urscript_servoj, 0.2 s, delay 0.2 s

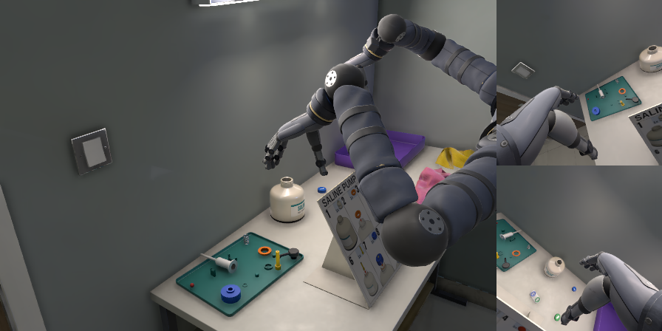R joints 112 31 -78 109 -101 98 -104, 493 -68 436, 0 0 -100, 100 0 0, 96, tips 15 -12 123, 21 106 124, 4 106 125, -13 107 122, -28 104 102. L joints 70 72 -35 120 77 -97 39, 461 344 390, 0 0 -100, -100 0 0, 96, tips 15 12 123, 21 -106 124, 4 -106 125, -13 -107 122, -28 -104 102. Torso joints 727. Base. Camera 80 1137 775, 50 -77 -40, -85 -52 -6
servoj([1.9590, 0.5445, -1.3682, 1.9028, -1.7590, 1.7047, -1.8192]) # right
rq_move(0) # right
set_thumb([0.015, -0.012, 0.123]) # right
set_index([0.021, 0.106, 0.124]) # right
set_middle([0.004, 0.106, 0.125]) # right
set_ring([-0.013, 0.107, 0.122]) # right
set_little([-0.028, 0.104, 0.102]) # right
servoj([1.2279, 1.2628, -0.6092, 2.0952, 1.3452, -1.6926, 0.6853]) # left
rq_move(0) # left
set_thumb([0.015, 0.012, 0.123]) # left
set_index([0.021, -0.106, 0.124]) # left
set_middle([0.004, -0.106, 0.125]) # left
set_ring([-0.013, -0.107, 0.122]) # left
set_little([-0.028, -0.104, 0.102]) # left
set_torso([0.727])
set_base([0.000, 0.000, 0.0000])

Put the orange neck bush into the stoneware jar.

servoj([1.9626, 0.5466, -1.3653, 1.9118, -1.7552, 1.7096, -1.8128]) # right
servoj([1.2271, 1.2669, -0.6066, 2.1007, 1.3494, -1.6925, 0.6881]) # left
set_base([0.035, -0.003, -0.1789])
